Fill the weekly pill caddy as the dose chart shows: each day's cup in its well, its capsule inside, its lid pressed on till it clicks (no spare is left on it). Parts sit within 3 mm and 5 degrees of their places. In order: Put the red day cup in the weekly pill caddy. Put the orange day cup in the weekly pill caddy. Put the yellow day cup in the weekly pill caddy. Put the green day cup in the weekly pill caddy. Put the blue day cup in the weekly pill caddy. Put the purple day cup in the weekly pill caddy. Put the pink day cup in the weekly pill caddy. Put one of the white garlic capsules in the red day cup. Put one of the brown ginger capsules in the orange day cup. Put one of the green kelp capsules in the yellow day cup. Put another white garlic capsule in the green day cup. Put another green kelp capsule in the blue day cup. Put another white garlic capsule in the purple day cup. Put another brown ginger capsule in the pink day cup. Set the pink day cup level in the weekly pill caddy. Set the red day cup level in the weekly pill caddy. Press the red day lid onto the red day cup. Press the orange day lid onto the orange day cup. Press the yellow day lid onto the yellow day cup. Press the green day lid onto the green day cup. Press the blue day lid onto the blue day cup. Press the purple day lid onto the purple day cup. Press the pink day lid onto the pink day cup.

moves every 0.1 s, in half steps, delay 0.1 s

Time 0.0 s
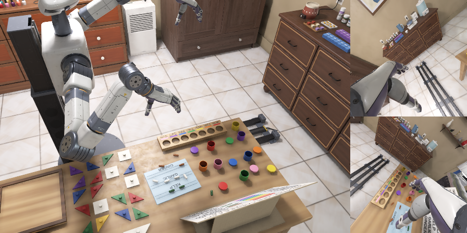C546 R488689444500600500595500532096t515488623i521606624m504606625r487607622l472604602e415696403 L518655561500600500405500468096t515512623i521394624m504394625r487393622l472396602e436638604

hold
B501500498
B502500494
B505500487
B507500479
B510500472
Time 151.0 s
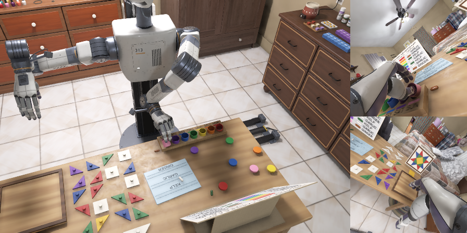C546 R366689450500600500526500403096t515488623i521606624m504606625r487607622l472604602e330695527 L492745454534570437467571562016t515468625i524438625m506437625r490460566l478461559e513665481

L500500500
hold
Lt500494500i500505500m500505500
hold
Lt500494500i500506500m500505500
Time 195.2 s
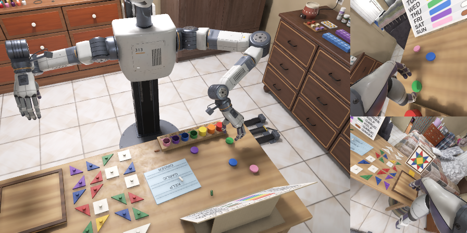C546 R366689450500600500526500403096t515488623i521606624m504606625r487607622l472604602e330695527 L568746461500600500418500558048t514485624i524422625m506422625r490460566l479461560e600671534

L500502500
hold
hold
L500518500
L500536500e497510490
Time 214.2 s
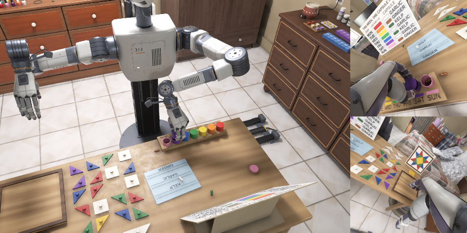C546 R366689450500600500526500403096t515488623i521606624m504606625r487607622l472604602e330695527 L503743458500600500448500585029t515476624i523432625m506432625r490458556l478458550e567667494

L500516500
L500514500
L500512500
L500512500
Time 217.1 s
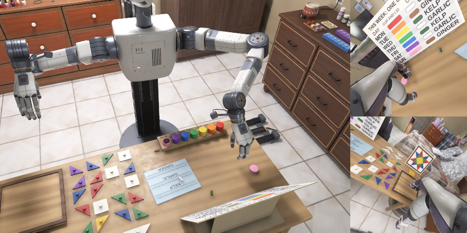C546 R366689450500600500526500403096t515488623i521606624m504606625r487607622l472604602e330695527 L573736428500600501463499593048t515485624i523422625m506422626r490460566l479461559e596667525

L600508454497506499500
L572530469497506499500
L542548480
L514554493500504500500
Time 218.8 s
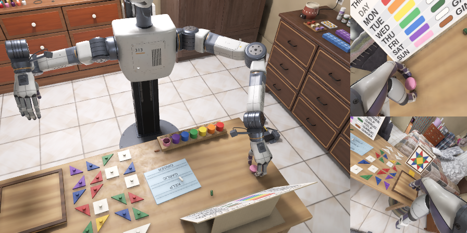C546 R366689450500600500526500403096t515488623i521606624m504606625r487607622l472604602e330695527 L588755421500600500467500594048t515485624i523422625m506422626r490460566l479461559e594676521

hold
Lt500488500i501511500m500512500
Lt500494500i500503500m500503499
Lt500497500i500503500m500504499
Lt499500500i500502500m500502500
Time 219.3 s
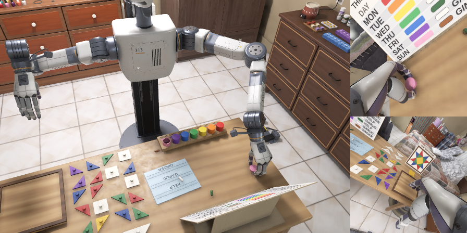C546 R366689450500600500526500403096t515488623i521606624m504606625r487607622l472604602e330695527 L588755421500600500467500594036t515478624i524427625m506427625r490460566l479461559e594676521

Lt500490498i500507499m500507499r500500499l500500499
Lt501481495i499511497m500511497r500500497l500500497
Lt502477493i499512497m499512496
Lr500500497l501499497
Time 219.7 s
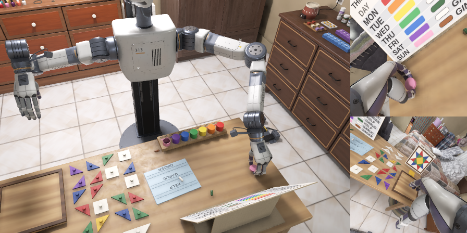C546 R366689450500600500526500403096t515488623i521606624m504606625r487607622l472604602e330695527 L588755421500600500467500594030t515476624i524431625m506431625r490460563l479461557e594676521

L500488500t502478494i498512497m499512496r500500497
L500468500m500512496r500500497l501499498
L490442503r500500497l500500498
L473420509
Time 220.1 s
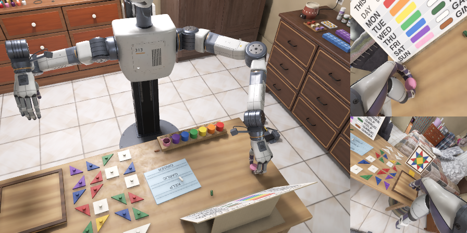C546 R366689450500600500526500403096t515488623i521606624m504606625r487607622l472604602e330695527 L588750421500600500467500594029t515476624i523431625m506431625r490460560l479460554e595674522

L445424520r500499497l500500498
L416448533
L393478541
L383494543r499499499l500499499
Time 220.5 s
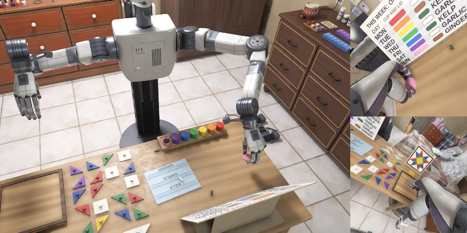C546 R366689450500600500526500403096t515488623i521606624m504606625r487607622l472604602e330695527 L574739426500600500467500594029t515476624i523431625m506431625r491459557l479460552e596669525

L380500543e489486483
L378500544e482484474
L381500544r500499499l500499499
L383502543
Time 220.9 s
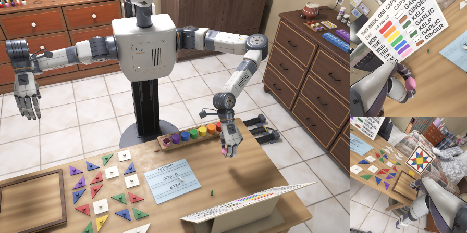C546 R366689450500600500526500403096t515488623i521606624m504606625r487607622l472604602e330695527 L551739434500600500467500594029t515476624i523431625m506431625r490458557l478458551e593666521

L381500544
L380502543
L379500545
L381502544
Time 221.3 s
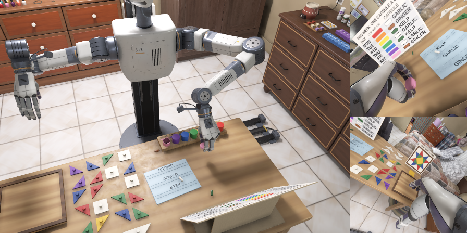C546 R366689450500600500526500403096t515488623i521606624m504606625r487607622l472604602e330695527 L528739442500600500467500594029t515476624i523431625m506431625r490457556l478458551e586666511

L383500543e435490437
L388500541
L396500539
L409502534
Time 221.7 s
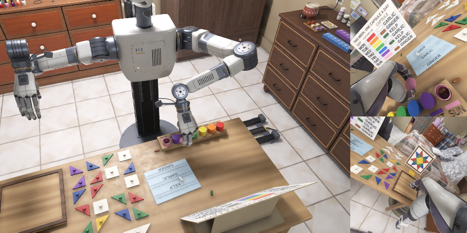C546 R366689450500600500526500403096t515488623i521606624m504606625r487607622l472604602e330695527 L507739450500600500467500594029t515476624i523431625m506431625r490457556l478458551e574665499

L425504528
L440506523
L455508517
L472512510
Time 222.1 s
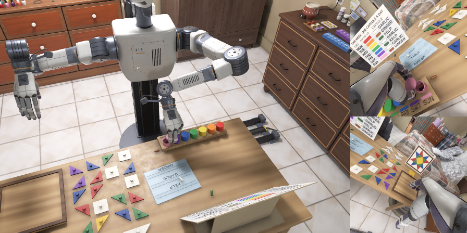C546 R366689450500600500526500403096t515488623i521606624m504606625r487607622l472604602e330695527 L494740454500600500467500594029t515476624i523431625m506431625r490457556l478458551e564666492

L487512505
hold
hold
hold
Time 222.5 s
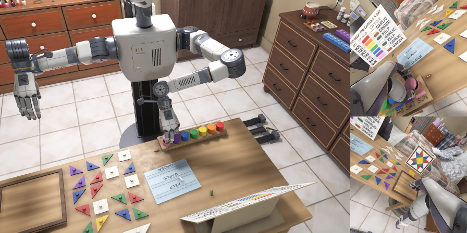C546 R366689450500600500526500403096t515488623i521606624m504606625r487607622l472604602e330695527 L492741455500600500467500594029t515476624i523431625m506431625r490457556l478458551e563667491

L497506499
L495512498
L495516498
L497516499
L500514500
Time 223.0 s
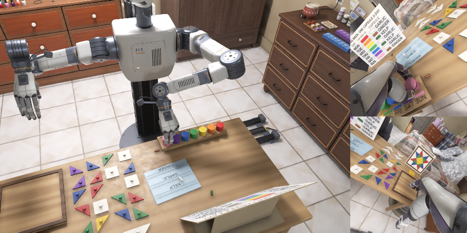C546 R366689450500600500526500403096t515488623i521606624m504606625r487607622l472604602e330695527 L492744455500600500467500594029t515476624i523431625m506431625r490457556l478458551e562669491

L500514500
L500514500
L500516500
L501520502
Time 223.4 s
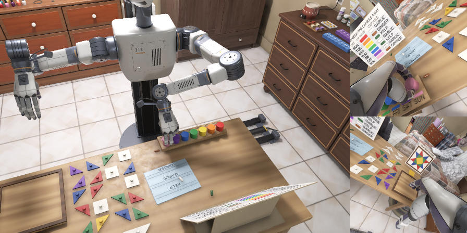C546 R366689450500600500526500403096t515488623i521606624m504606625r487607622l472604602e330695527 L492745454500600499467500594029t514476624i523431625m506431625r490457556l478458551e562669490

L501524502
hold
hold
hold
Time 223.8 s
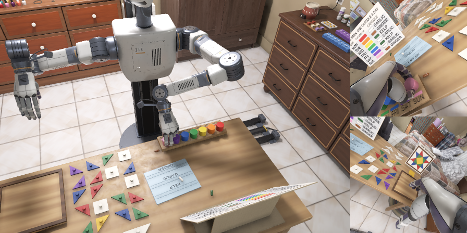C546 R366689450500600500526500403096t515488623i521606624m504606625r487607622l472604602e330695527 L492746455500600499467501594029t514476624i523432625m506432625r490457556l478458551e561670490

hold
L500506500502498499500t502483495i499508498m500508497
L500502500t501494499i500503499m500503499
L500500500t500501500i500499500m500499500
L500494500t500503500i500497500m500497500
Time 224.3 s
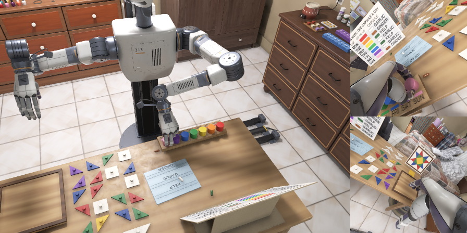C546 R366689450500600500526500403096t515488623i521606624m504606625r487607622l472604602e330695527 L492746454500600500466500594032t514477624i524431625m506431625r490457556l478458551e561670490

L500474500t500504500i500495500m500495500
L503450501t501514500i500484500m500485500r500500503l500502503
L512422498t501512500i500487500m500487500r500501504l500501503
L528406497i500492500m500492500r500502507l501502506
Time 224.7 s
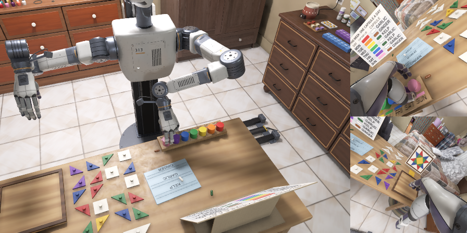C546 R366689450500600500526500403096t515488623i521606624m504606625r487607622l472604602e330695527 L492738455500600500466500594056t515489624i524417625m506417625r490458559l478459553e563665492

L548400493t500502500r500501504l500501504
L559406492r500499503l500500503
L557420493r500500502l500500502
L546438494r500500502
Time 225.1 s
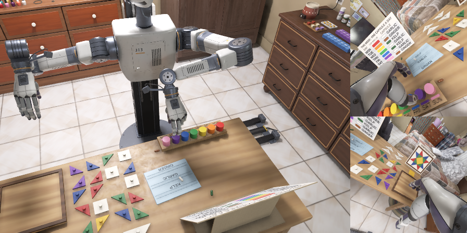C546 R366689450500600500526500403096t515488623i521606624m504606625r487607622l472604602e330695527 L502720453500600500466500594060t515491624i524416625m506416625r490459564l478460558e572656501

L527464495
Lr500501501l501500501
Lr500501501
hold
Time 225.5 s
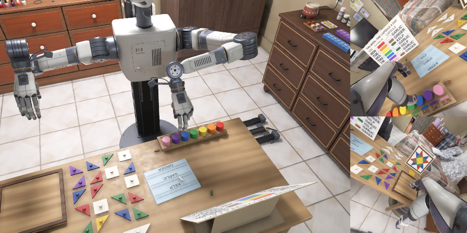C546 R366689450500600500526500403096t515488623i521606624m504606625r487607622l472604602e330695527 L506716453500600500466500594060t515491624i524416625m506416625r490460565l479460559e575654504

Ll500501501
hold
hold
hold
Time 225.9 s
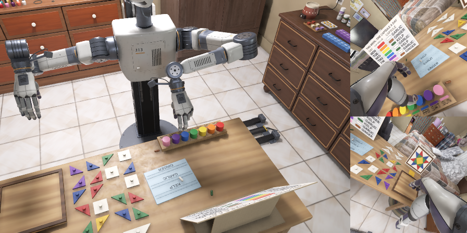C546 R366689450500600500526500403096t515488623i521606624m504606625r487607622l472604602e330695527 L506716453500600500466500594060t515491624i524416625m506416625r490460566l479461560e575654504

hold
hold
hold
hold
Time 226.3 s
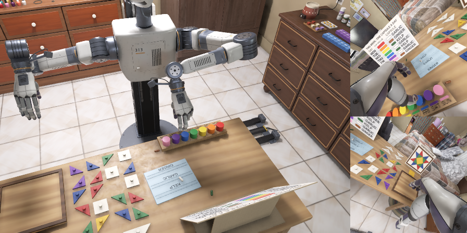C546 R366689450500600500526500403096t515488623i521606624m504606625r487607622l472604602e330695527 L506716453500600500466500594060t515491624i524416625m506416625r490460566l479461560e575654504

done
